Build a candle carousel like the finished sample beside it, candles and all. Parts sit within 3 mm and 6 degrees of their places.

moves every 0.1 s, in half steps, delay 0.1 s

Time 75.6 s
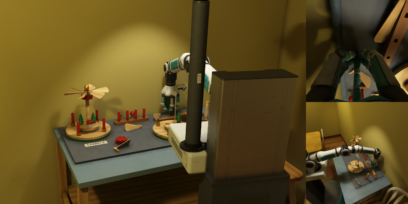C519 R527682745500600500457500410021t500482646i517495648m511515647r489515647l484495648e552594649

R501468498t500512494i485505490m489485490r511485491l515505490
R503478497i485505491m490487491
Rt500510495i486505492
Rl514504492
hold
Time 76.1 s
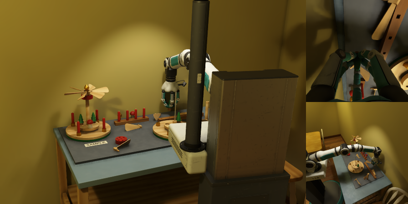C519 R527677745500600500457500410016t500484646i516495646m510513646r491513646l485495646e553591649

hold
R498492477497496497500
R493486455494492495500
R485480428492488491500
R481480404489484488500
R478478388490480487500
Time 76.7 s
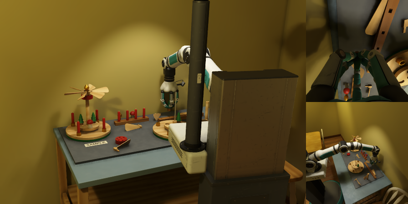C519 R525675736504600496461498408016t500484646i516495646m510513646r491513646l485495646e551581645

R479478381493478489500
R480476374495476491500
R482478371498474490500
R489484369501474493500
R499494372501476496500r510486491l513504493
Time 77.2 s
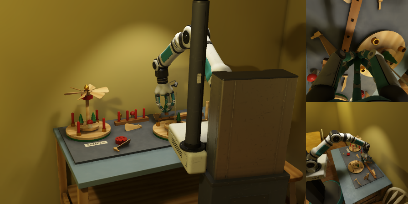C519 R520669704515599494482497402016t500484646i516495646m510513646r491513646l485495646e546555628

R508502393501480498500
R511508424500486500500
R510506456500492500500
R507502482
Ri487505493r510485490
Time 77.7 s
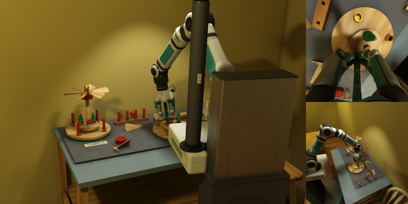C519 R520670680518598498498499400016t500484646i516495646m510513646r491513647l485495646e547542613

hold
hold
R501498498
R500502500
R498506499
R498508499
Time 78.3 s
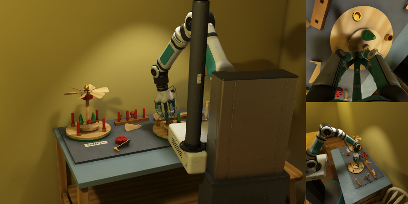C519 R520670680518598498498498400016t500484646i516495646m510513646r491513647l485495646e547542613

R500510497
R501510498t500511494i487504493r511485489l512504493
R501508498
R503504500
hold
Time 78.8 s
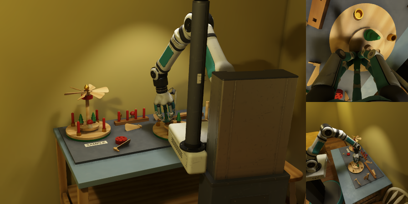C519 R520673680518598498498498400016t500484646i516494646m510513646r491513646l485495646e546543615

R501498498
R501498498
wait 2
Rt500507496i492503496m494493495r507491494l507502496
R501496498t500501499i499501499m499499499r501498499l501500499
Rt500499500i501500500m500501500r500501500l499500500
Rm500501500r500501500
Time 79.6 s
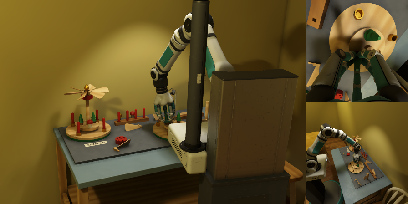C519 R520673680518598498498498400017t500483646i516494646m510513647r491513647l484495646e546543615

Rt500499500i501500500m500501500r500501500l499500500
Rm501501500r499500500
Rt500496499i504498499m502503499r498503499l496499499
Rt500492500i508497500m505506500r494508499l492497500
R501490498t500489500i511497500m506509500r492510499l489496500
R500480500t500488501i512497501m507510501r492511501l488496501
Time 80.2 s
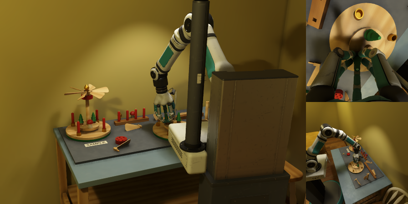C519 R520673680518598498498498400026t500478646i520493646m513517646r488517646l480494646e546543615

R496464499t500489500i510497500m506510500r493509500l489497500
R492448501500502500500t500493500i507498500r496506500l492498500
R483432512502508501500
R474424522500516503500
R456426541503526505500
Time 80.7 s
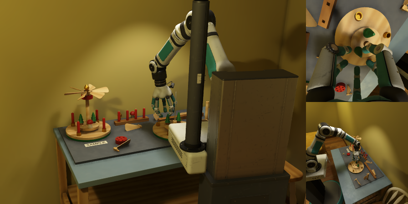C519 R517662681518598498495499400055t500464646i534489646m520529647r479529646l466489646e548540611

R439438558506536508500
R427462569508540512500
R419486576510542516500
R415508578512542520500
R416522576513540521500
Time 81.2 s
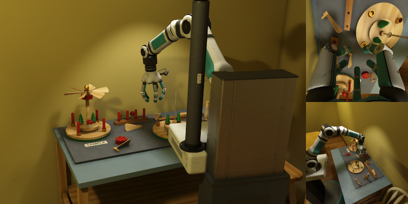C519 R499649697508600500463503407056t500464646i534489646m521529647r479529646l466489646e543546617

R422538573512538523500
R428552568512536523500
R442570561513532521500
R454578550512528517500
R472568534507518514500
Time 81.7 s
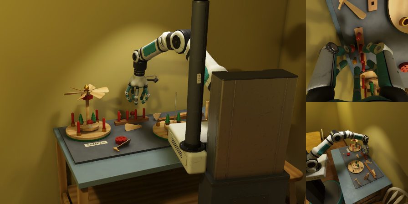C519 R478661717491599510433502425056t500464646i534489646m521529647r479529646l466489646e535564629

R485548518505510509500
R496522507
R500506500503502503500
R503498500
hold
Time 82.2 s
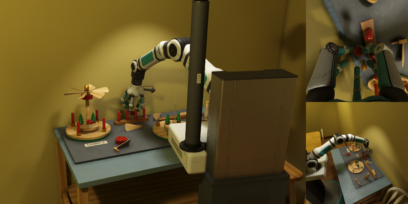C519 R473673722486598515426500433056t500464646i534489646m521529647r479529646l466489646e532572633

hold
hold
R503508497503500503500t500503500i497501500m498497500r501498500l503501500
R504518498506500505500t500504500i496501500m497496500r502497500l504501500
R504530498508500506500i496501500
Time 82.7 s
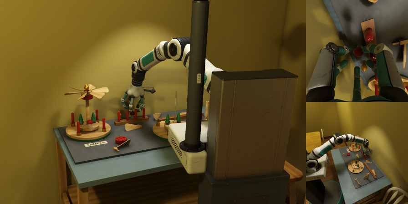C519 R474674722484597517426500433054t500465646i533489646m520528647r480528646l467489646e533571632

R504536498508500506500t500504500i496501500m497496500r502497500l504501500
R504532498506500505500t500504500i496501500m497496500r502497500l504501500
R503520500t500504500i496502500m497496500r502497500l504501500
R501508498t500504500i496502500m497496500r502497500l504501500
Rt500504500i496502500m497496500r502497500l504501500
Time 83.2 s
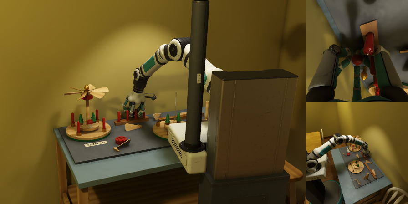C519 R474682723481596521426500433041t500471646i527491646m516523647r483524646l472491646e533572633

Rt500504500i495501500m497496500r502497500l504501500
Rt500504500i495501500m497495500r502497500l504501500
Rt500504500i495501500m497495500r502497500l504501500
Rt500504500i495502500m497495500r502497500l504502500
Rt500499500i495502500m500499499r502497500l500501500
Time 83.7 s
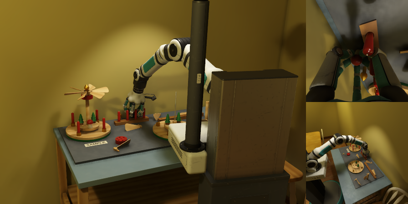C519 R474682723481596521426500433031t500477646i521493647m513518647r485520646l477492647e533572633

R501496498i499500500r502497501
R501486498t500502499i497501498m497495497r501499499l504501498
R503472500t500507497i491503495m493490495r505494496l510503495
R504466498t500511496i486505493m490486493r508489493l516505493
R503470497t500512495i484505491m489485491r509488492l517505492
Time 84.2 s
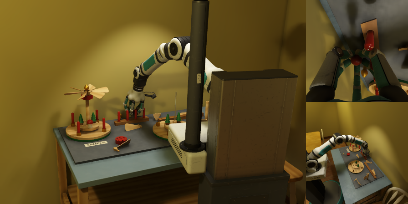C519 R474678723481596522426500433028t500477646i519493646m512516647r486518646l477493646e533571632

R501480498i485505492
hold
hold
Rr508489493l516505492
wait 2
R503482497
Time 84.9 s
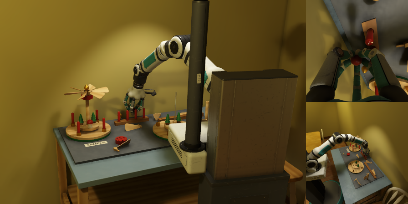C519 R474675723481596521426500433026t500478646i519494646m512516647r487518646l478493647e534569631

R502464491
R505436473502502501500
R507416451504504501500
R516410425507508501500
R527418405507510501500
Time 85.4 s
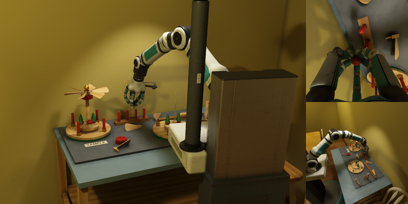C519 R474661715481595524425501434026t500478646i518494646m511516647r487518646l478493647e536558625

R541432397504514501500
R556448395501518498500
R568464396500522497500i486505493r508490494l516506492
R581478399498526496500
R590490403498532493500
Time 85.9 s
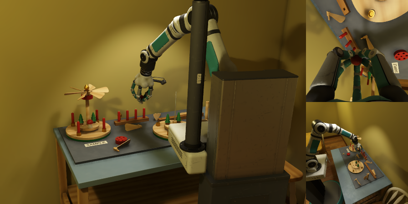C519 R488647688485594531415504447026t500478646i518494646m512516647r487518646l478493647e548535601

R597500409498536493500
R600510414499538494500
R603520422501542496500
R603538442503544500500
R599556468502546504500
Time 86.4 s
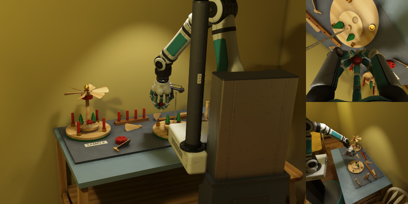C519 R514649665500594534402507480027t500478646i518494647m511516647r487518646l478494647e561525583

R588572503501544508500
R575578528500540510500m489485490
R553564533498530509500
R532542527498518506500
R516518516500508503500
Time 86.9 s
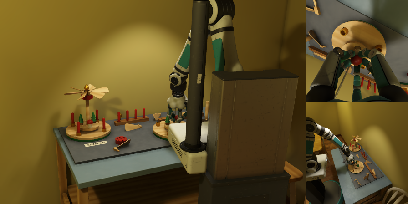C519 R534667668504594533401500514027t500478646i518494647m511516647r487518646l478494647e561527590

hold
hold
hold
hold
hold
R503502500499500502500
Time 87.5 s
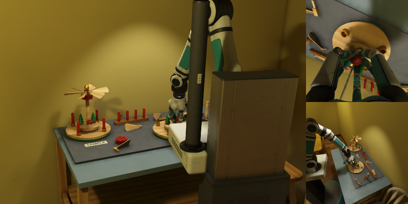C519 R535669669504594533401499516027t500478646i518494647m511516647r487518646l478494647e560528593

R503508500
R501510498499502502500t500511494m488485489r508491494
R501510498499500502500
R503508497
R504508498
